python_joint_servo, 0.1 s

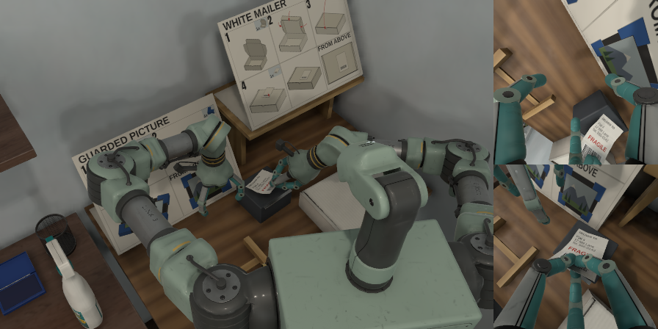R joints 70 28 -86 98 -126 55 -70, 543 32 996, 25 59 -77, 65 -69 -32, 0, tips 0 -7 146, 3 3 144, -9 5 146. L joints 86 36 -102 93 -121 91 54, 527 196 979, 0 0 -100, 92 39 0, 100, tips 0 58 147, 50 -29 147, -50 -29 147. Torso joints 490. Base. Camera -323 228 2056, 66 -9 -75, -14 -99 0
right.servo_j([1.225, 0.483, -1.505, 1.716, -2.200, 0.960, -1.221])
right.gripper.move(0.000)
right.move_thumb(0.000, -0.007, 0.146)
right.move_index(0.003, 0.003, 0.144)
right.move_middle(-0.009, 0.005, 0.146)
left.servo_j([1.501, 0.625, -1.777, 1.615, -2.111, 1.581, 0.934])
left.gripper.move(0.100)
left.move_thumb(0.000, 0.058, 0.147)
left.move_index(0.050, -0.029, 0.147)
left.move_middle(-0.050, -0.029, 0.147)
torso.move(0.490)
base.move(0.000, 0.000, 0.000)

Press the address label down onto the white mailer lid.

right.servo_j([1.285, 0.468, -1.490, 1.707, -2.154, 1.002, -1.237])
right.move_thumb(0.000, 0.003, 0.141)
right.move_index(-0.006, -0.003, 0.138)
right.move_middle(0.003, -0.001, 0.139)
left.servo_j([1.501, 0.625, -1.777, 1.616, -2.111, 1.581, 0.934])
left.move_index(0.051, -0.030, 0.147)
left.move_middle(-0.050, -0.030, 0.146)
